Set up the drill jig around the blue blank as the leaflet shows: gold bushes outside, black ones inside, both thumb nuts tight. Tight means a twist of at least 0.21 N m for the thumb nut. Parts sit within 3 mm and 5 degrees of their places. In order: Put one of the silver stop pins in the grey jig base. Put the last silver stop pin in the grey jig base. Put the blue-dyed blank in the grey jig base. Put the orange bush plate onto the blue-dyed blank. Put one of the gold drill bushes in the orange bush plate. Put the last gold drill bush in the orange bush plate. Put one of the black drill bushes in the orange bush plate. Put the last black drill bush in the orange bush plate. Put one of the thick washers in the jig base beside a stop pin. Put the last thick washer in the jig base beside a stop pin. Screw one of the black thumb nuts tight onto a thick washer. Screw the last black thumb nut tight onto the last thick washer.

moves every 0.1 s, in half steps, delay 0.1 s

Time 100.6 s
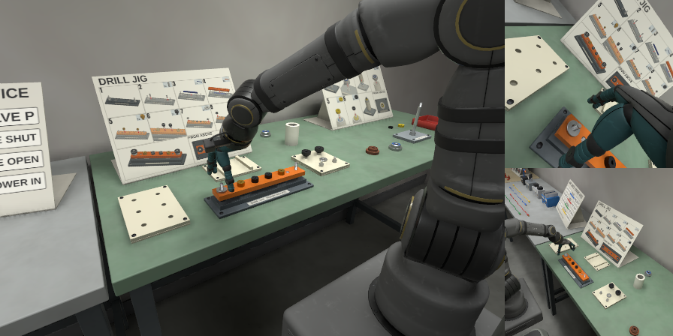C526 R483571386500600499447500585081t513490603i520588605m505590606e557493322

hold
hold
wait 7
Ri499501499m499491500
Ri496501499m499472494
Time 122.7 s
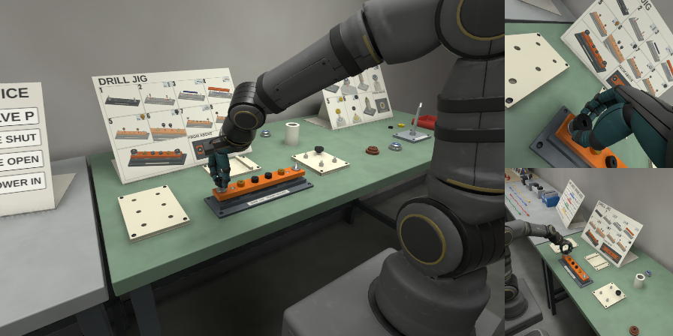C526 R483574386500600500448500585024t513521604i520557605m505557605e560493330

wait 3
Rt500507498i500497499m500498499
R500500502t500502500i500499500m500499500
R500500500t500499500i500501500m500501500
R502500498t500499500i500501500m500501500
R506500494t500498500i500502500m500502500
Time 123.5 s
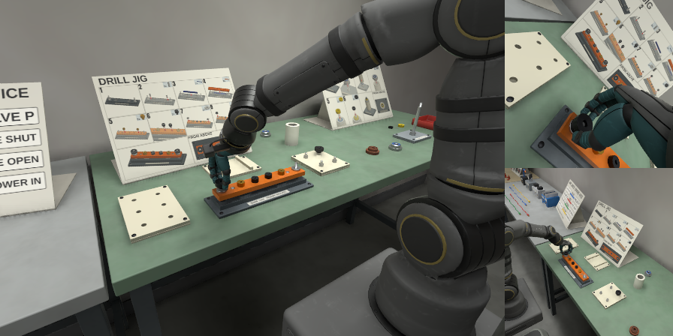C526 R483574386500600500448500585026t512519604i520558605m505558605e560493330

R507500489t500498500i500503500m500503500
R509500487500500502500t500494500i500506500m500506500
R511500487t500493500i499508500m500508500
R522500495i499507500m501507500
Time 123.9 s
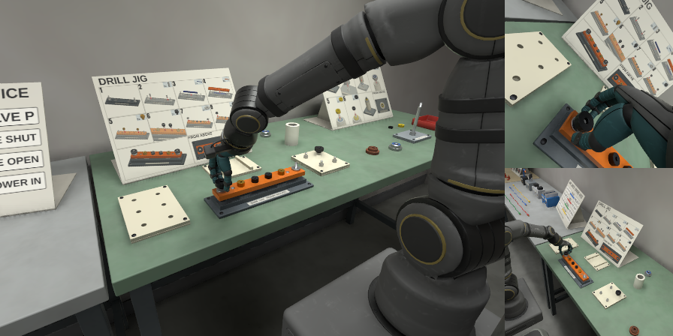C526 R484574384500600500448500585040t512514604i520566606m505567605e561492327

R532500504i499505499
R538502505i500501499
R540500501m500498500
R531500490i500495500
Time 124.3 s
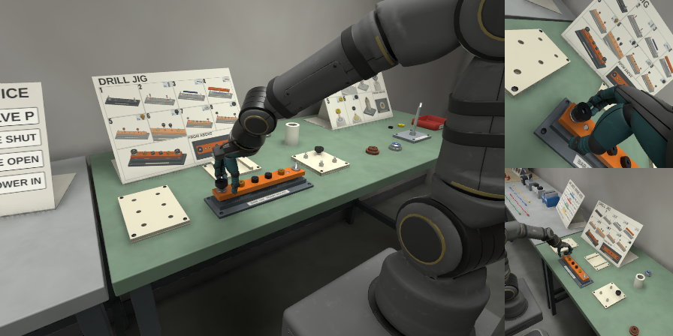C526 R489574385499600500448500585048t512512604i520574605m506570605e563492323

R523500482i500494500
R508500473i500493500m500499500
R498500468i500492500
R482498465500498500500i501492501
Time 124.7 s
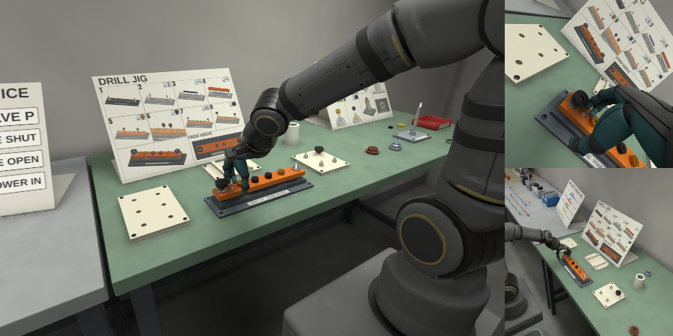C526 R493574382499600500449500586046t512511604i518571605m506568605e565492318

R470500464i501494501
R460500471i503498501
R454502479
R449502487i502503500m501503501
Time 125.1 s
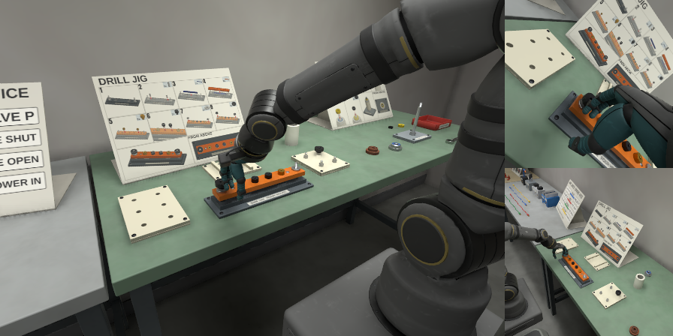C526 R489574376499600501449499586039t512511604i519563606m503563604e564492318

R450506499i500504500m503507502
R463506515m502511502
R476506526m502512502
R490506533m501511502
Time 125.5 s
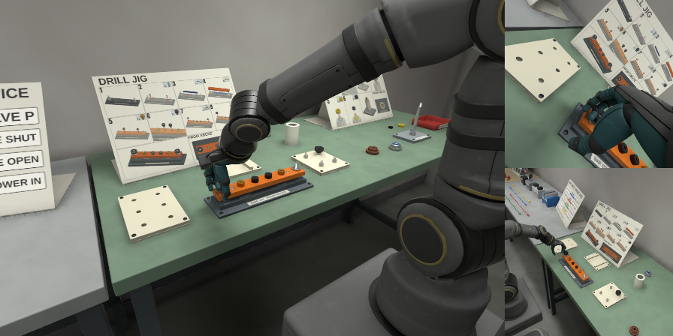C526 R482574376499600501448499585042t512511604i520567606m506564605e561492325

R502502536m501507501
R516500535m500503500
R528498534m499500500
R536500528m499498500
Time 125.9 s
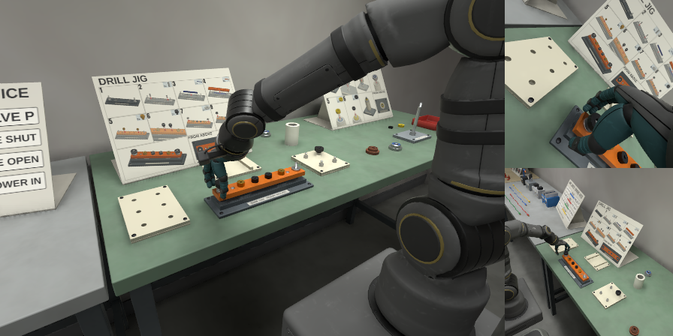C526 R482575381499600500448500585047t512511604i520567606m507574606e561492327

R540500521m499496499
R543500513m499496499
R542500503m499496499
R535500490i498493499
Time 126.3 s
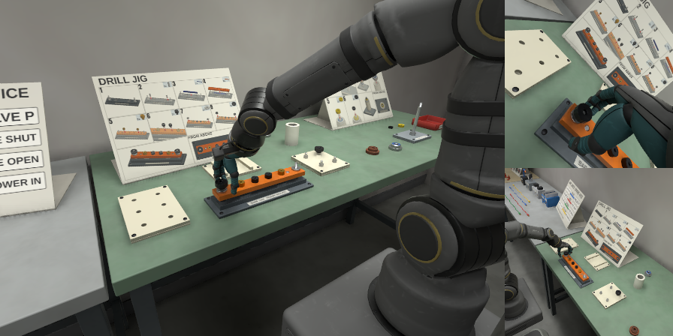C526 R489575385499600500447499585048t512511604i521573606m505570605e563492323

R525500480i499492499m500498500
R510500471i500493499
R498500466i500494499
R484500465i501496500
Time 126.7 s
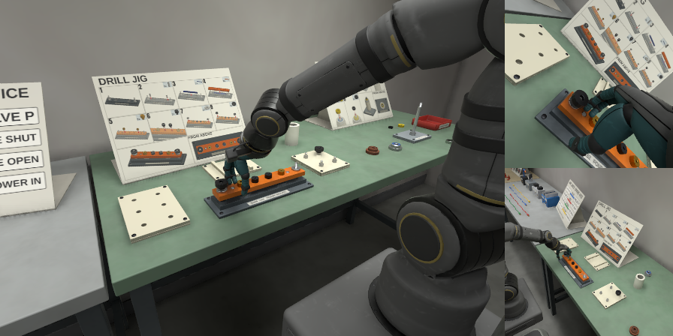C526 R493575382499600500448499585043t512511604i519566605m505568605e564492318

R470500466
R460500473i502501501
R456502479i502504501
R451502487i501505501m501504501
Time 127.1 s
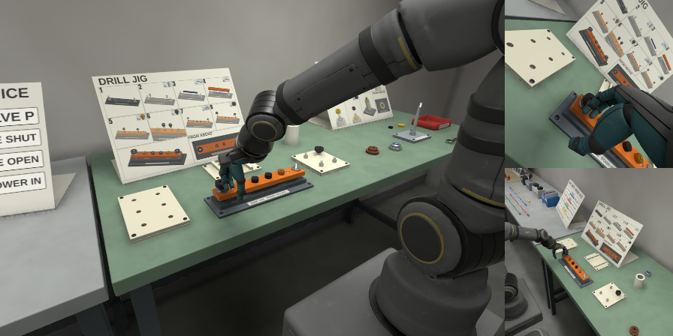C526 R488574376499600501449499586038t512511604i520563605m503561604e564492318

R452506497m502508502
R463506515i500503500m502512503
R476506524m503513503
R490506533m502513502
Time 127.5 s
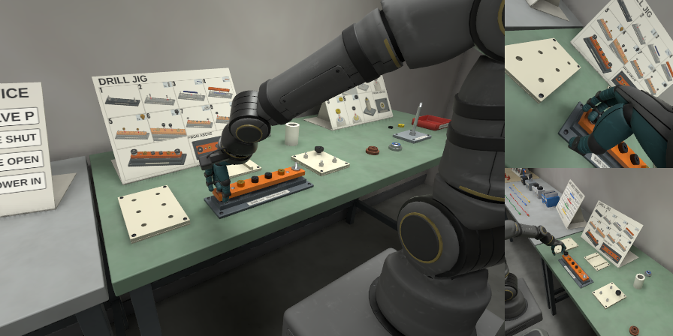C526 R482574376499600501448499585041t512511604i521567605m505563605e561492325

R502504536m501509501
R516500535m500504500
R526500532m500501500
R536498528m499495499
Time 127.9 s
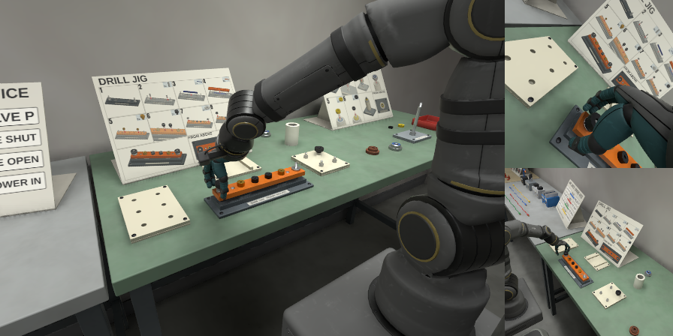C526 R482575381499600500448500585047t512511604i521568605m507575606e561492327

R542500523m499494499
R543500513i499498500m499494499
R540500501i498495500m499497500
R533500490i498493500
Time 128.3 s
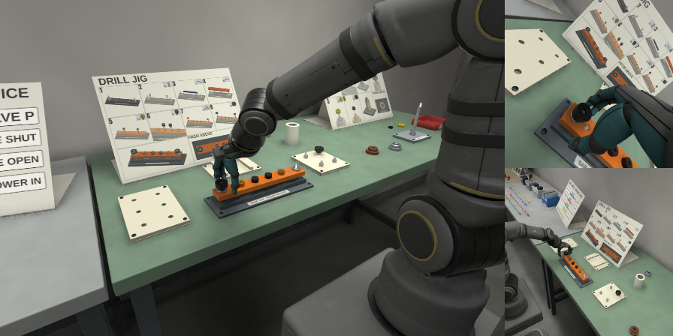C526 R489575385499600500448499585047t512511604i521573605m506568605e562492322

R525500478i498492500
R510500471i499491500
R498500466i500491500
R484500465i501495500e497502482
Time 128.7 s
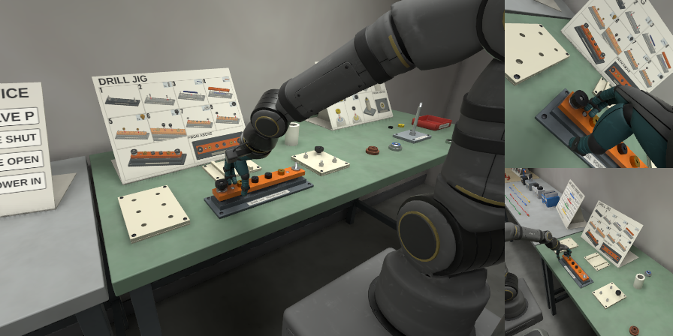C526 R493575382499600500448499585043t512511604i518566605m505568605e564492317

R472500466e491502491
R462500470i502502500
R456502477i502504500
R451502487i501504500
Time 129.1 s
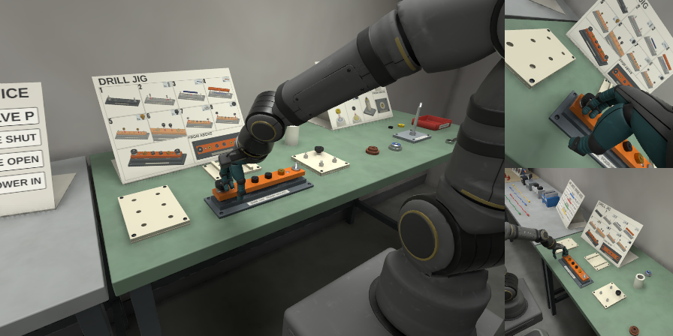C526 R489575377499600500449499586039t512511604i520563605m503563605e562493316

R450506497i500504500m503508501
R463508513m502511502
R476506524m502513502
R490504533m502512502
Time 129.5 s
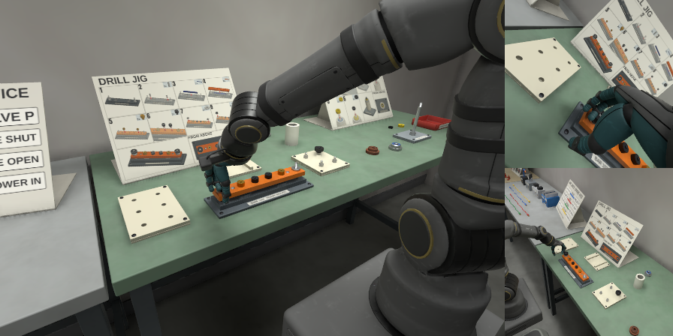C526 R482575376499600501448499585041t512511604i520567605m506564604e560492324

R502502536
R516500535
R524500532m499500500
R522498523m499497500
